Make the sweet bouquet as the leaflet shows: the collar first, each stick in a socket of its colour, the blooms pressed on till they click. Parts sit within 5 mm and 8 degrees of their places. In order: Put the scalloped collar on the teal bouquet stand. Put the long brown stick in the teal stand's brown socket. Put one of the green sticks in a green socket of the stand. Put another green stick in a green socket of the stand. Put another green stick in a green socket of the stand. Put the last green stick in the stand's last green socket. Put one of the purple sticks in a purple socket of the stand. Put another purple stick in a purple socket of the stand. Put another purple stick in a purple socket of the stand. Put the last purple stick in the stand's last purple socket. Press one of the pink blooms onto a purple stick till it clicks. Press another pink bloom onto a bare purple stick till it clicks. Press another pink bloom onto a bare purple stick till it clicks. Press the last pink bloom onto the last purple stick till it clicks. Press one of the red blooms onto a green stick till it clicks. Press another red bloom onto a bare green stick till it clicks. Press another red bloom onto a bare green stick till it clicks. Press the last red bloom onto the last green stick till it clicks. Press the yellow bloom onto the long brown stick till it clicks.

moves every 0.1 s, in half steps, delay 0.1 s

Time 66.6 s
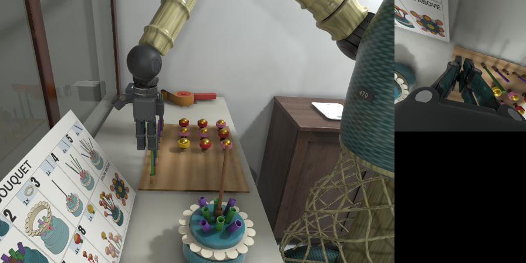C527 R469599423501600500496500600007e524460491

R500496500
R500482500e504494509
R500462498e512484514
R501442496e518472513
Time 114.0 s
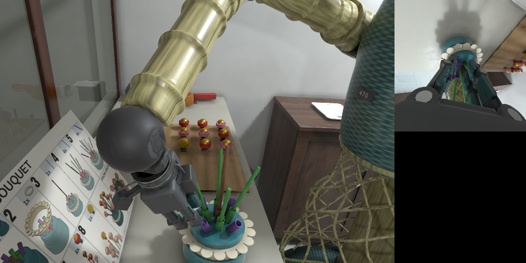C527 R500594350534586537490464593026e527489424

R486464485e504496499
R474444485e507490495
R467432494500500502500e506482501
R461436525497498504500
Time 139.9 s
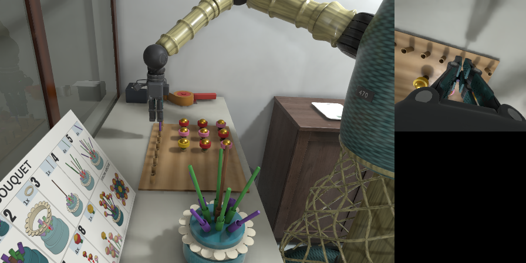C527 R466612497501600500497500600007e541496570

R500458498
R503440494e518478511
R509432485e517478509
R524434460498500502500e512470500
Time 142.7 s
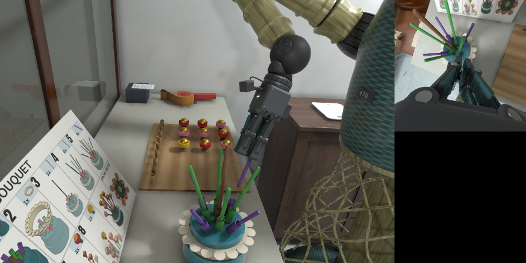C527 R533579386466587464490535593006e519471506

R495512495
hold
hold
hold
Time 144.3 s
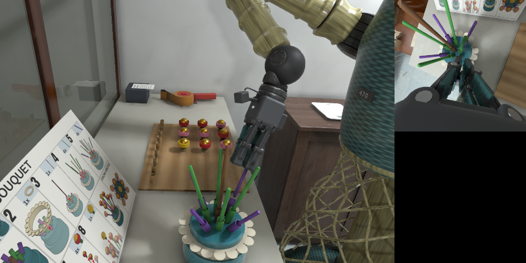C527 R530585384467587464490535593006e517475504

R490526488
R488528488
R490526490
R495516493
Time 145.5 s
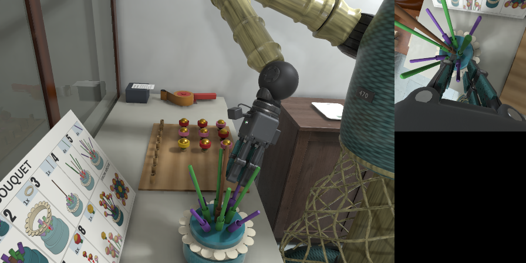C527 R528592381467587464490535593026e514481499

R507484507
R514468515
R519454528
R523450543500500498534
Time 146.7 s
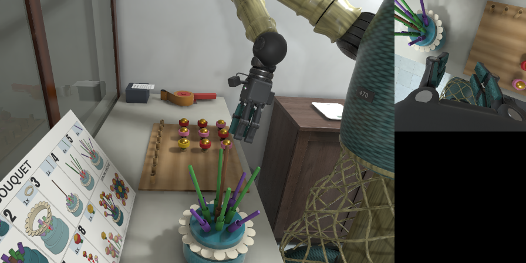C527 R535586423478595476494523597060e529471537

R499538604519500483500e532512567
R500540602519500483500e530518560
R498542601519500485500e528520558
R498544601519500485500e528524556
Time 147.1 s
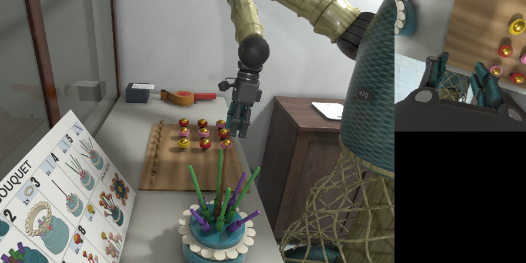C527 R534594445490599488495512599060e537474553

R498548599517500487500e528528556
R497550595514500490500e528530556
R496550587511500494500e529532554
R498550575507500495500
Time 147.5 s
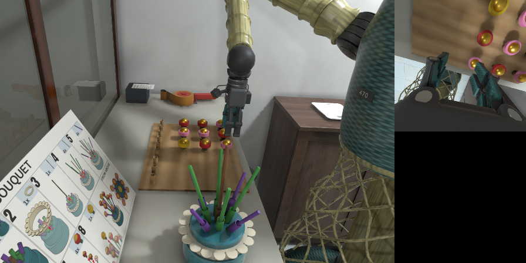C527 R534604466499600498496502600060e543480566

R499544549
R500534524
R499522506
R500514500
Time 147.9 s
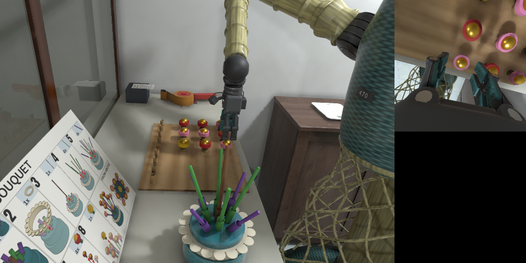C527 R534612475501600499496501600060e547486573

hold
hold
hold
hold
R502512502502502500500
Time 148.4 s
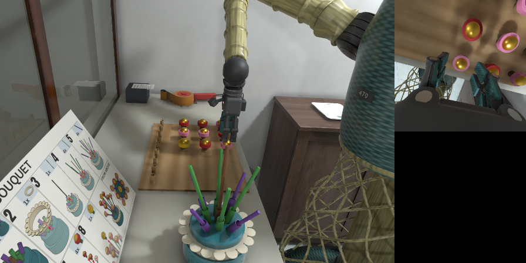C527 R534614475500600500496500600060e546487572

R501526504
R501538504
R502544502e483530495
R502540500
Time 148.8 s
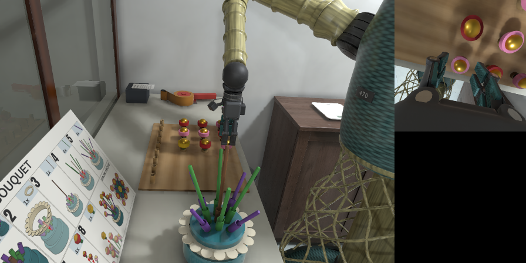C527 R534619476500600501497499600060e544489571

R502532500
R500516500
hold
hold
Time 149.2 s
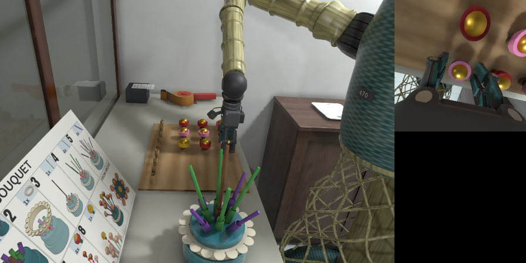C527 R534626476500600501497499600060e541494569

R502500500500500500470
hold
R500500498
hold
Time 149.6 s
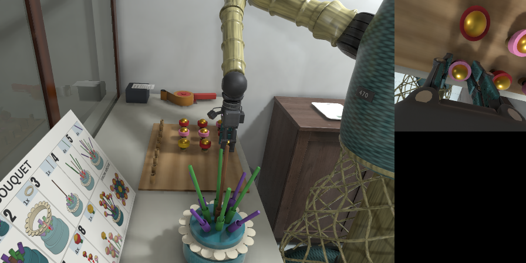C527 R534626476500600501497499600044e541494570

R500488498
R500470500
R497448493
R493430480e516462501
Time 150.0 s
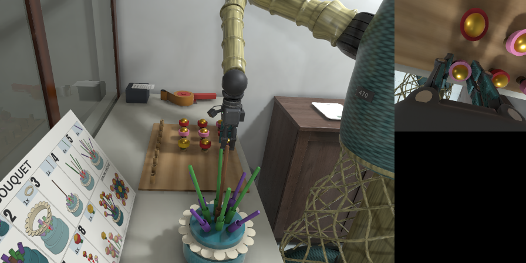C527 R534623476500600501497499600040e542492570

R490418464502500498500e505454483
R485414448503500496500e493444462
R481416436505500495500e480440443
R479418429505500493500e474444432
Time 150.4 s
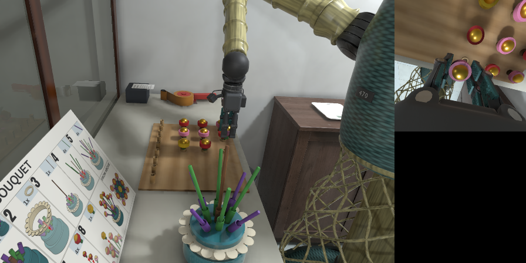C527 R532606469501600501497499600041e544482567

R477422425505500493500e473446428
R476426422507500493500e471450424
R474430420507500493500e471458415
R473434416508500491500e471462413
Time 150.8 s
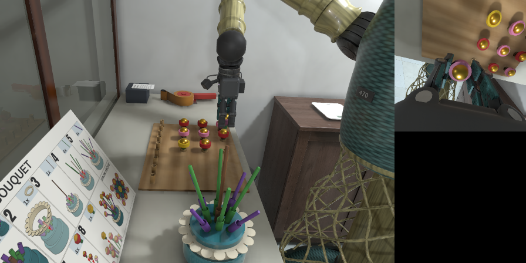C527 R527589454506600507496493600040e538469551

R471438413510500492500e470466409
R472442411510500490500e469474405
R472448409510500490500e469480401
R470452407510500490500e472484399
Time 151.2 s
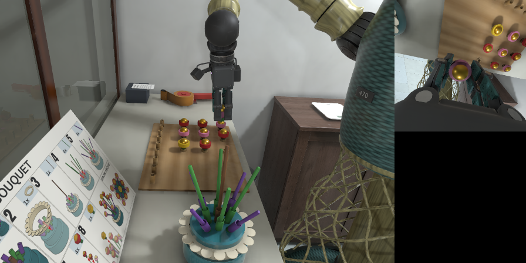C527 R521575435513598514496486599040e532462531

R471458405510500490500e472492395
R469462403510500490500e475498392
R469466403510500492500e478504390
R469472401512500492500e478510388
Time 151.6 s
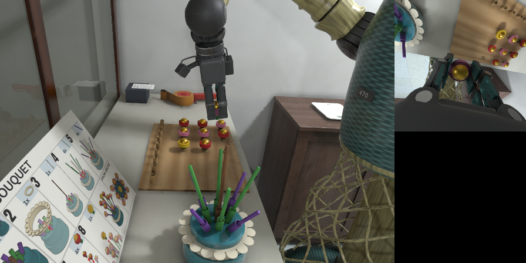C527 R514565414521595522494479598040e526460508

R470478399510500492500e481516385
R468484398510500490500e485522383
R468490397510500492500e487532382
R468498397509500494500e492538380
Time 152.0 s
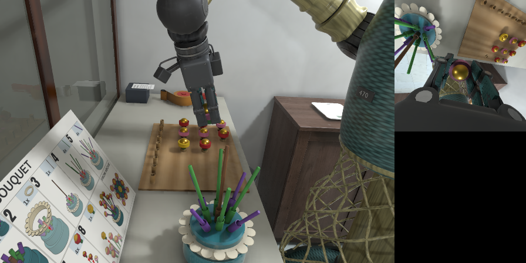C527 R507559393528591530492472596040e522463483

R470506399509500494500e496544379
R470512399507500493500e500552380
R470518399507500495500e504560381
R470526399507498495500e510568380
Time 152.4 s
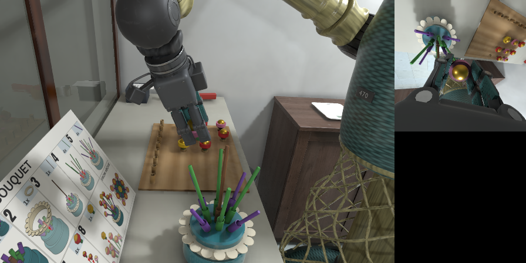C527 R501560370534587536490466593040e520473457

R471538403505498497500e516574381
R473548405504500499500e523582386
R478552421e523580398
R485552440502500502500e522568423
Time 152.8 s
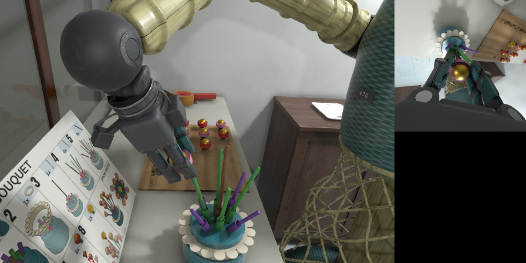C527 R495567348538584539488462592040e524490431

R494544466e513546454
R501534492e500522488
R503524507
R504516509500500500500
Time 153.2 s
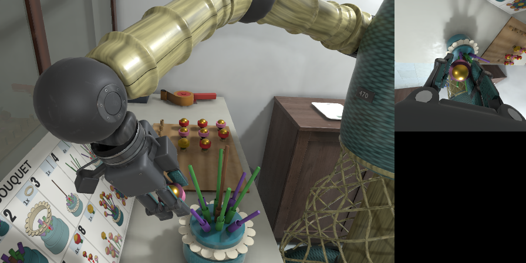C527 R493576339537584540488461591040e527500419

R501508506
R502504502
hold
hold
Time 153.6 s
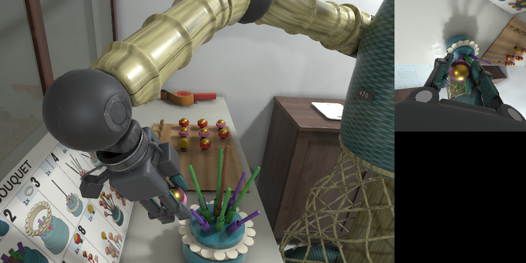C527 R494578340537584540488461591040e526501421

hold
hold
R500500500
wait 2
R509504508498500500500
R517510515
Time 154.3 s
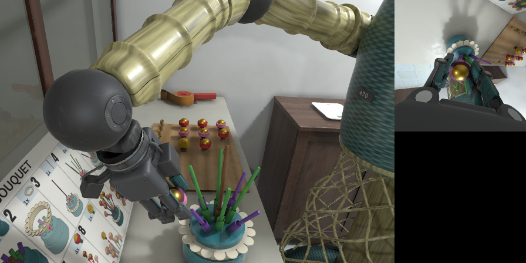C527 R494578341537584540488461591040e526501421

R521514520498502502500
R517516517
R512516510
R509514506
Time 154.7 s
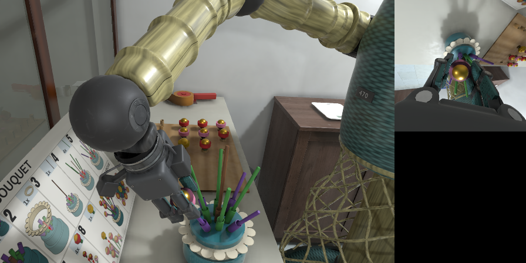C527 R498581344536585539489462592040e524497426

R505510505
R503508505
R503506505
R504506503
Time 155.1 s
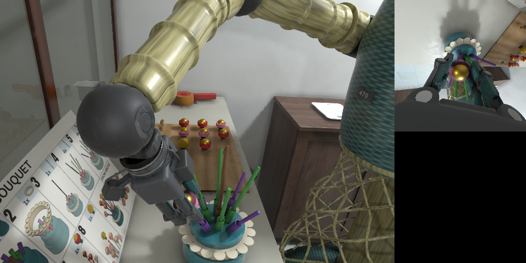C527 R499584345537585539489462592040e523497428

hold
hold
hold
R502502500
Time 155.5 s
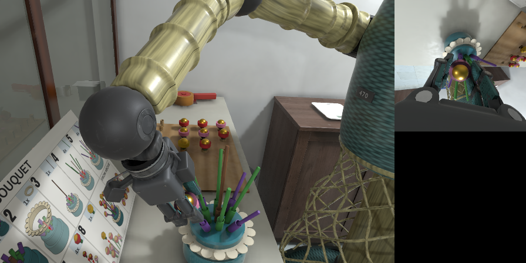C527 R499585346537585539489462592040e523497428

R503508505
R507514507
R507516507e492510511
R509516506e492510511
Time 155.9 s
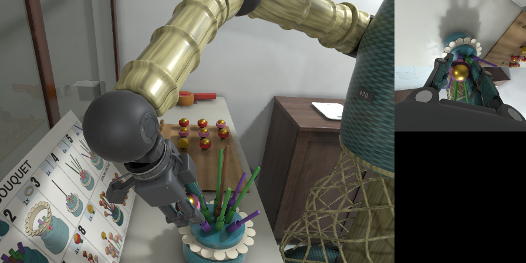C527 R500586347537584539489462592040e523498429

R509520508e494506509
R509522508
hold
hold
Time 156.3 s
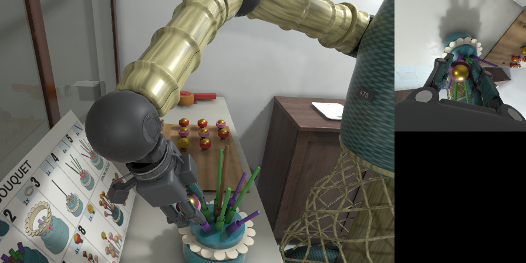C527 R500587347537585538490463592040e522498430

hold
R505510505
R502504500500498498520
R502502500
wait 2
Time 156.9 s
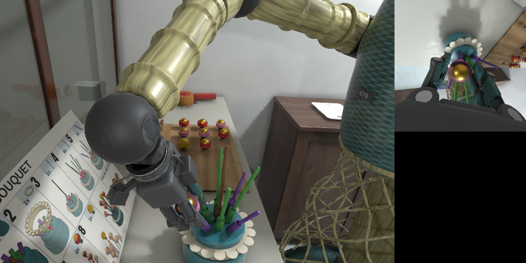C527 R500587347537584539489463592059e522498429

R498498500
R491484492
R486466485
R480446478
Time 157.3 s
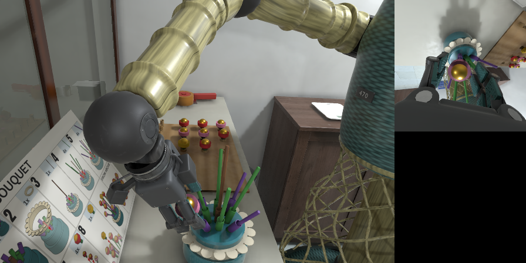C527 R500586346537584539489463592060e522498429

R473432479e515488483
R475428504500500502500e503474507
R481436535
R489446571498500502500
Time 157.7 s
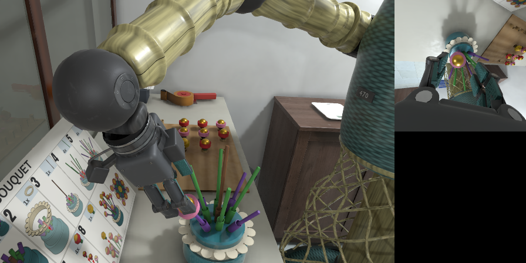C527 R495573343537585539489463592060e525494426

R497460593495500503500
R503474604495500505500e476438620
R507484607495500505500
R509494607493500505500
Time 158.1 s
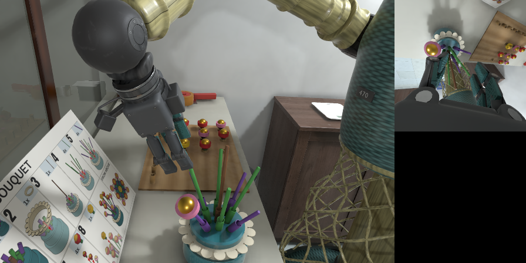C527 R494564361534587536490465593060e520480446

R511500608493502507500e492456621
R513506606493502507500e494468621
R511510606493500507500e501472618
R513514606491500506500e506474619
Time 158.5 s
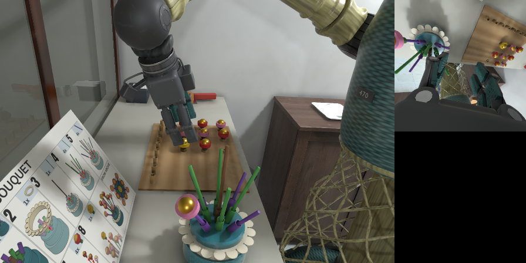C527 R496564385529590531492470595060e519470472

R515518606490500508500e511480618
R515520606490500508500e513486616
R514524602490500508500e518490613
R514528602490500508500e522494612
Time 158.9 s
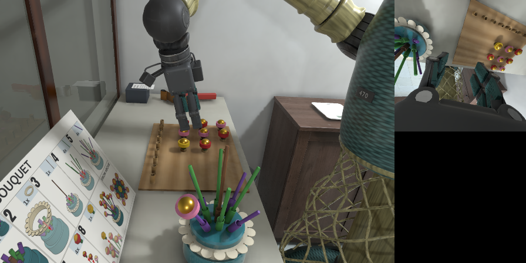C527 R499567408523594524493477597060e521466498

R516528601490500508500e526500615
R516528601490500510500e528504611
R516534601492500511500e533510610
R516536599492500509500e535516606
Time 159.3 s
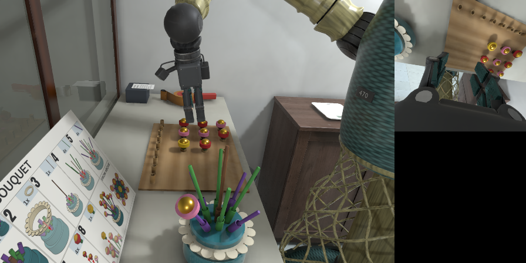C527 R502574430516597516495484599060e526465523

R515536596490500508500e540520605
R515540596490500508500e544522606
R516542599492500509500e546532602
R517544597495500507500e549534600
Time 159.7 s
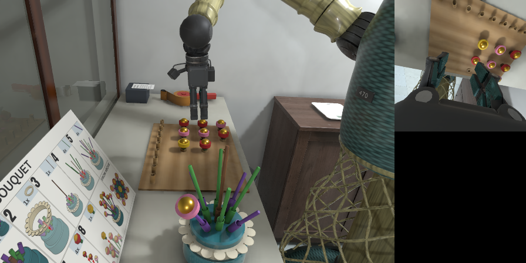C527 R506582451509599509496491600060e535470547

R518546593495500507500e550540595
R516550592495500507500e554546593
R516552592495500505500e557550588
R516554590495500503500e558552582
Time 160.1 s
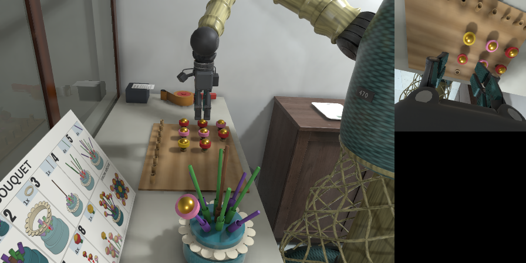C527 R509593472503600503496497600060e546479569

R515556586497500504500e557552576
R512556577499500504500e552550562
R512554565
R508544542
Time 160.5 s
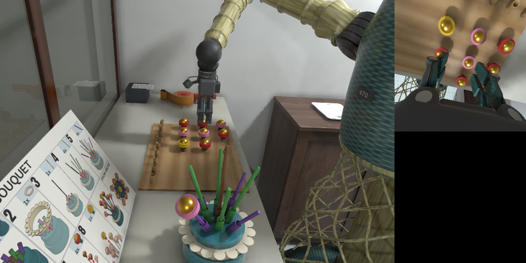C527 R512605491501600500496500600060e559491585

R504532521
R501520506
R500512502
hold
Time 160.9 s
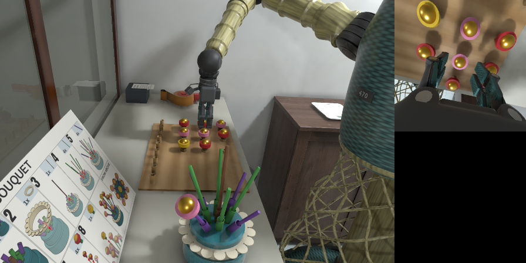C527 R513613497500600500496500600060e562495589

hold
R500500498
hold
hold
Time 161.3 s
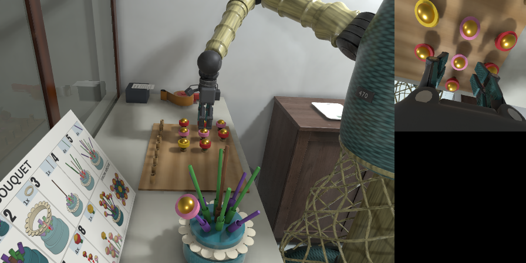C527 R513614497500600501496499600060e561495588

hold
R500510498
R501524496498500500500
R501540496e486518497
R500546498
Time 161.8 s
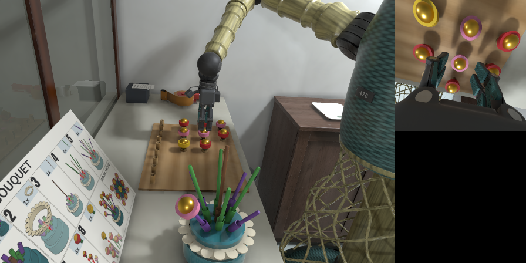C527 R513615497500600501496500600060e560495588

R502542498
R502530498
R500514498
hold
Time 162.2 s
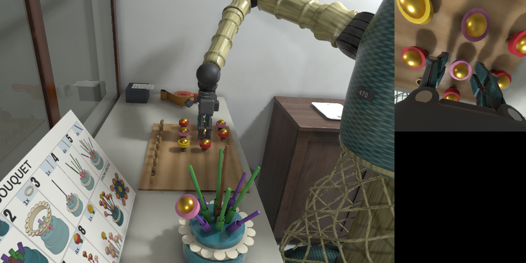C527 R513625497501600500496500600060e556498585

hold
R500498500500500500470
hold
hold
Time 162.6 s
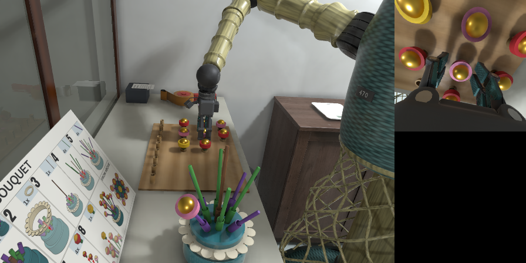C527 R513625497501600500496500600060e556499585

hold
hold
hold
R500496498
R500480498
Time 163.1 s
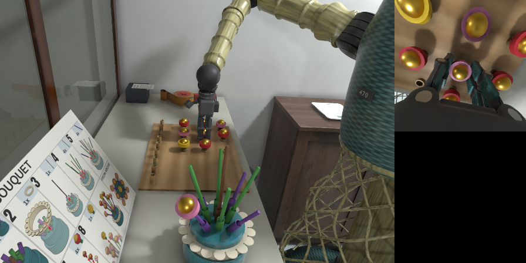C527 R513625497501600500496500600040e556499585

R500460498
R505434487e522480512
R507414473500500502500e520470504
R509410453502500502500e501458486
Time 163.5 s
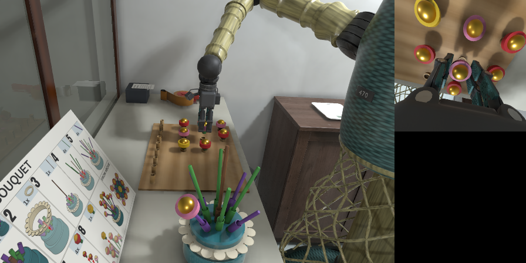C527 R513617496500600499496501600040e559496587

R512414435504500503500e481450468
R514422425506500503500e468444453
R517426418505500505500e462438440
R518432414505500505500e458436431
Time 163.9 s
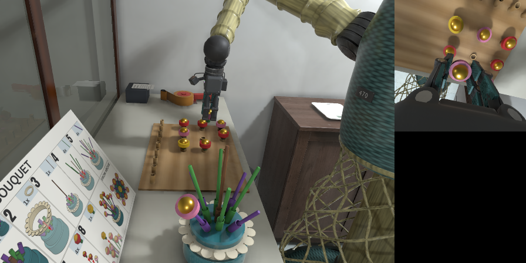C527 R516597481497600503496497600040e557485581

R518438412505500505500e456436421
R519444410507500507500e455436412
R519446406507500507500e457436403
R522450404507500507500e458438395
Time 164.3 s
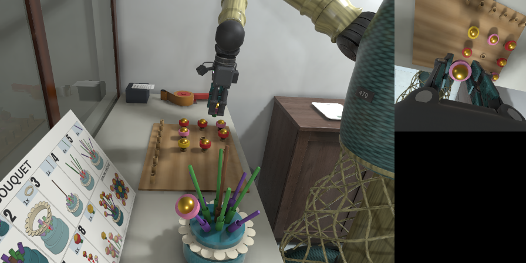C527 R520585465492599507497493600040e547471564

R520454402508500510500e461438389
R520458402508500510500e467442382
R520460402508500510500e473446379
R520464400508500510500e478450374
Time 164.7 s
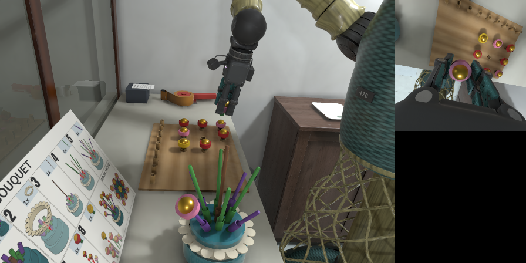C527 R525573441485598515498485599040e539457539

R521468398508498510500e485456371
R521470396508498510500e490460368
R523472396508500510500e496464367
R521476396508500510500e502470368
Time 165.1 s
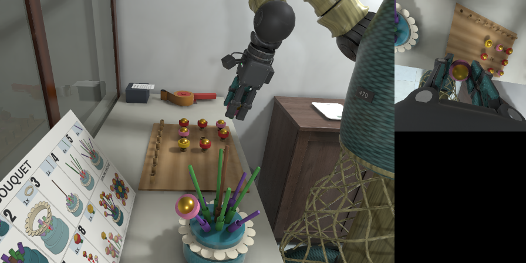C527 R529566419477595522499477597040e535447511

R521480396508500510500e508478369
R519484396508500510500e511484372
R519486396508500510500e515490375
R519490396508500510500e517498377
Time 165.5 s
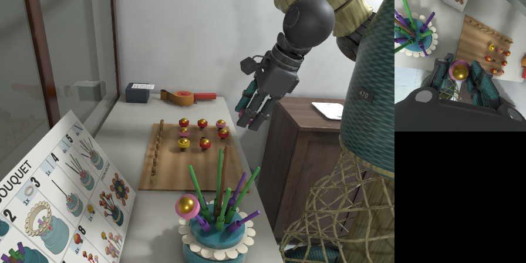C527 R533562397471591529501470595040e537442481

R520494394506498509500e520504380
R520500394504498509500e524510382
R520502394505500507500e525516387
R517508395505500507500e524524391
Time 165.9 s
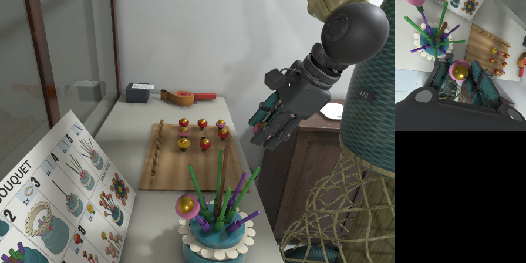C527 R537561377465588533503465594040e541442455

R515514395505498507500e526530393
R513522395503498505500e525536397
R510530400501500504500e521542406
R502540423e514546425
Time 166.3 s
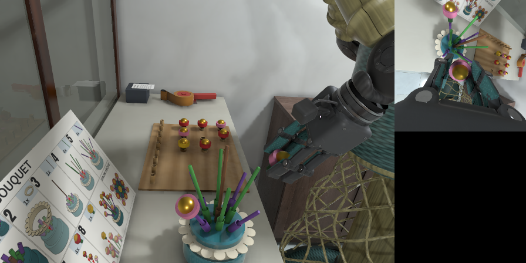C527 R541564353462585537504461592040e546449431

R493546448500498502500e490556453
R488540479e466558488
R485532503e466540506
R488520512e480518509
